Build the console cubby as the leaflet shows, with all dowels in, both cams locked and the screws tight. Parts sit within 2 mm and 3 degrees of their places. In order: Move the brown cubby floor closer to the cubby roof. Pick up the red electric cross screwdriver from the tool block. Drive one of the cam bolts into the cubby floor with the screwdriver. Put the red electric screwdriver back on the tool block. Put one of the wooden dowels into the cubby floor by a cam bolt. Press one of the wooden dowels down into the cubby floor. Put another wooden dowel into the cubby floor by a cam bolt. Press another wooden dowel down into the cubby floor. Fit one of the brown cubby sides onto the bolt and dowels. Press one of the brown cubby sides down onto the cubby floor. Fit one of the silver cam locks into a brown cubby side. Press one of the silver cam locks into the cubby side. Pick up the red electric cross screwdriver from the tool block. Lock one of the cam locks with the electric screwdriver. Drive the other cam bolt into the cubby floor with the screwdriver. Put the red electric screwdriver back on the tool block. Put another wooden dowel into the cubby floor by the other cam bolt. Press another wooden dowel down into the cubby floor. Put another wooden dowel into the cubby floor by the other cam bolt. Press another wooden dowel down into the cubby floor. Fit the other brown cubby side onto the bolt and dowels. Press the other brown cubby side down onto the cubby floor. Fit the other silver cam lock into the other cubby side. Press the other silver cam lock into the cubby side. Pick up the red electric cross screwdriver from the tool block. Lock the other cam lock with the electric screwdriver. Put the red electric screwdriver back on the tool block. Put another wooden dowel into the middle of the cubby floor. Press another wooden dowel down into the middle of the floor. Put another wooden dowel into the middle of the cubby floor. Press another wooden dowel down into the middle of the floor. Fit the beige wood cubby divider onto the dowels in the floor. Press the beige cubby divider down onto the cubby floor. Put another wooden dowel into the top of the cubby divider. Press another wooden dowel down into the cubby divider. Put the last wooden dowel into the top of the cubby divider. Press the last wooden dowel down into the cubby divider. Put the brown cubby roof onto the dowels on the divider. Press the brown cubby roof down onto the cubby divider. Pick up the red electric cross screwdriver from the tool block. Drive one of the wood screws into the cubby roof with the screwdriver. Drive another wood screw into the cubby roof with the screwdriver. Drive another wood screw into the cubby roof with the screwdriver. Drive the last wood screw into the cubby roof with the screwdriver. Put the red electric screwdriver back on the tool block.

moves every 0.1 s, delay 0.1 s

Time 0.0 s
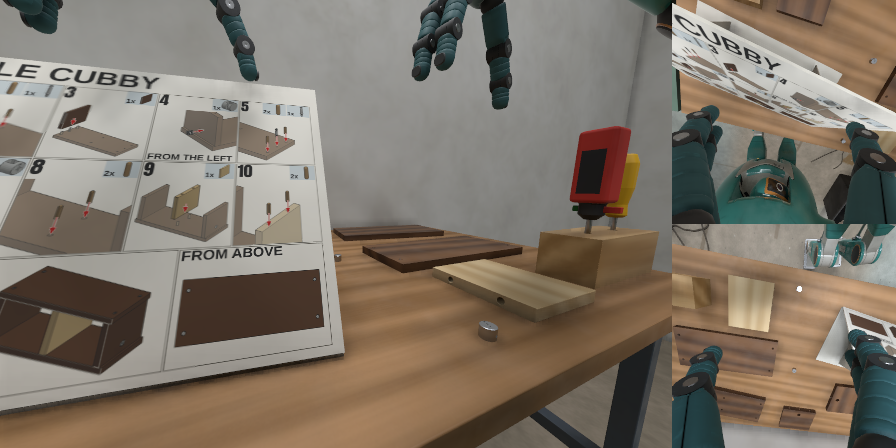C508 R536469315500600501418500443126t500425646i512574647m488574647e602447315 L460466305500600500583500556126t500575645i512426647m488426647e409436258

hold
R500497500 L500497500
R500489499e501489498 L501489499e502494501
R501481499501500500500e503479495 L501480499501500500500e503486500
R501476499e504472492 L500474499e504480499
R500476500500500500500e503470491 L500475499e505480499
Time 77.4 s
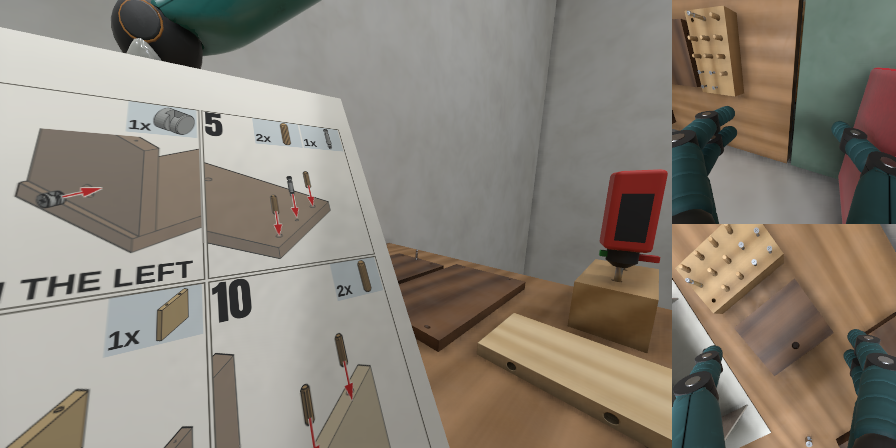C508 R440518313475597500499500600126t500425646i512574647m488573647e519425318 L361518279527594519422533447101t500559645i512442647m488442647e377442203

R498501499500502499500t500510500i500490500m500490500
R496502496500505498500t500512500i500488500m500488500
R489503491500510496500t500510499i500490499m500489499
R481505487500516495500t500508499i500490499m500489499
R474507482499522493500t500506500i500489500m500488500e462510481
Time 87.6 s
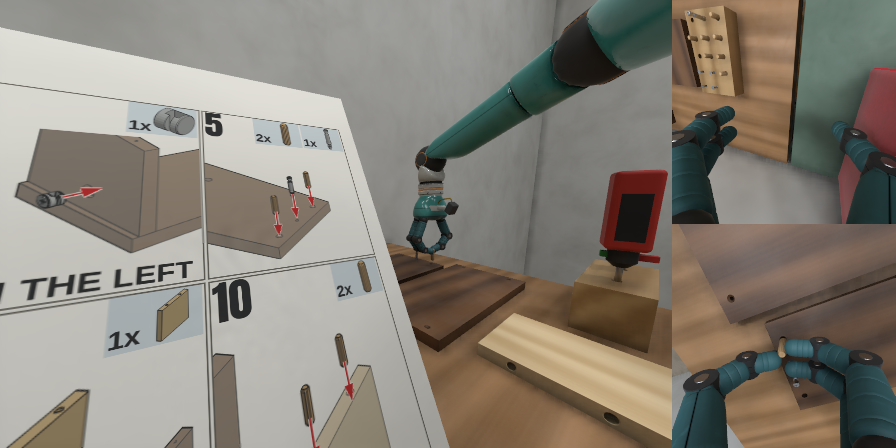C508 R560538390502600495405501470002t500489629i512509631m488508631e583453328 L361518279527595519422533447101t500559645i512442647m488442647e377442203

R501504500
R500503500
R500503500
R500503500
R500504500
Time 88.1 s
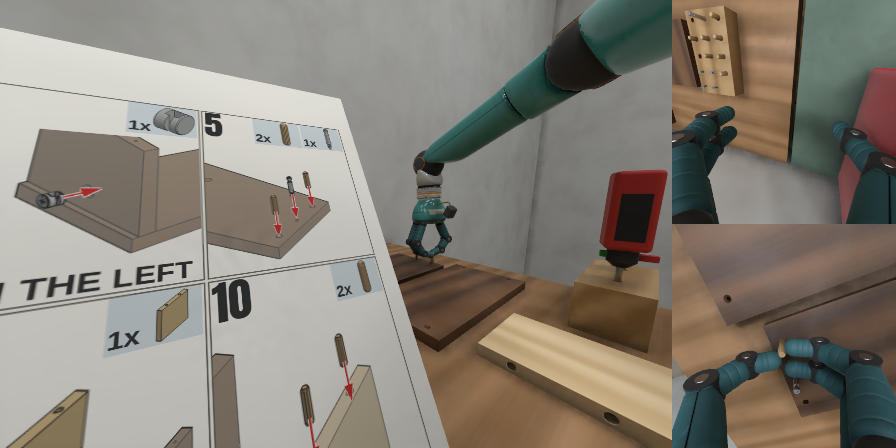C508 R560540390503600494405502470002t500489629i512509631m488508631e582454329 L361518279527594519422533447101t500559645i512442647m488442647e377442203

R500504500
R500503500
Ri500501500m500501500
hold
Rm500501500
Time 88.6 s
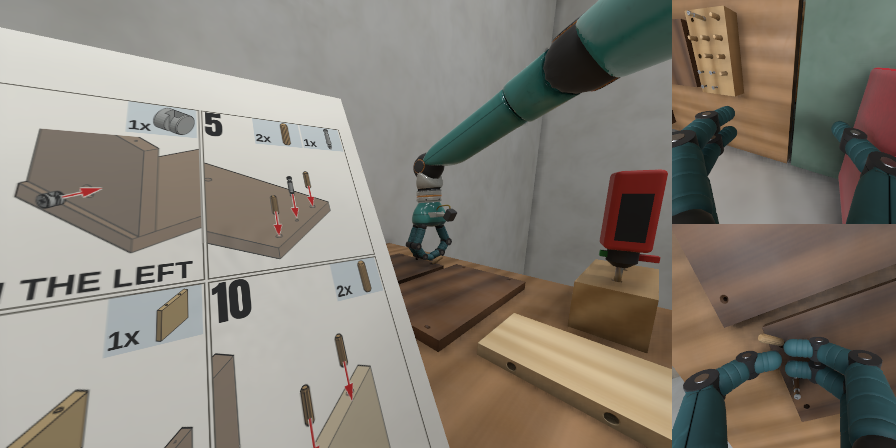C508 R559542390503600494405501470002t500489629i512508630m488508631e582455329 L361518279527594519422533447101t500559645i512442647m488442647e377442203

hold
Rt500500501
Rt500496501i500505500m500505500
Rt500493500i500507500m500507500
Rt500494500
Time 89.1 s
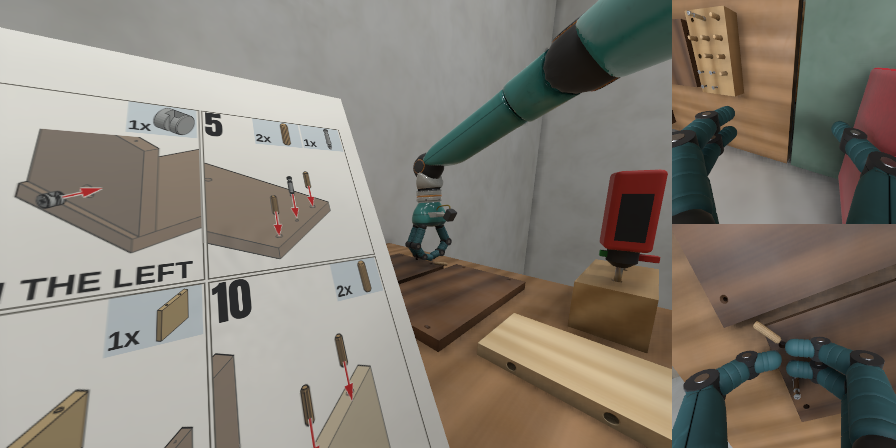C508 R559542390503600494405501470004t500488630i512510631m488510631e582455329 L361518279527594519422533447101t500559645i512442647m488442647e377442203

hold
hold
Rm500501500
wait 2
R500494500
R500487500500499500500i500501500
